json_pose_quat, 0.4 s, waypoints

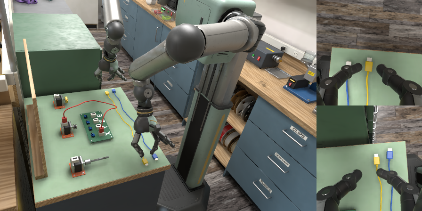R 432 -220 111, 1 -37 -93, -100 0 -1, 25, tips 0 -22 145, 23 103 129, 0 21 147, -23 100 131. L 410 269 62, 1 41 -91, 100 1 1, 24, tips 0 22 145, 23 -102 129, 0 -20 146, -23 -100 131. Base. Camera 769 858 755, -44 -70 -56, -89 44 15
{"right": {"position": [0.432, -0.220, 0.111], "rotation": [0.130, 0.693, -0.696, 0.134], "gripper": 0.025, "thumb": [0.000, -0.022, 0.145], "index": [0.023, 0.103, 0.129], "middle": [0.000, 0.021, 0.147], "ring": [-0.023, 0.100, 0.131]}, "left": {"position": [0.410, 0.269, 0.062], "rotation": [0.147, -0.689, -0.694, -0.152], "gripper": 0.024, "thumb": [0.000, 0.022, 0.145], "index": [0.023, -0.102, 0.129], "middle": [0.000, -0.020, 0.146], "ring": [-0.023, -0.100, 0.131]}, "base": [0.000, 0.000, 0.000]}

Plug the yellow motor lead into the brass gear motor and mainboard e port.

{"right": {"position": [0.409, -0.237, 0.058], "rotation": [0.148, 0.692, -0.690, 0.155], "middle": [0.000, 0.021, 0.146], "ring": [-0.023, 0.103, 0.128]}, "left": {"position": [0.409, 0.270, 0.058], "rotation": [0.148, -0.687, -0.695, -0.155], "gripper": 0.025, "index": [0.023, -0.102, 0.130], "ring": [-0.023, -0.103, 0.129]}}
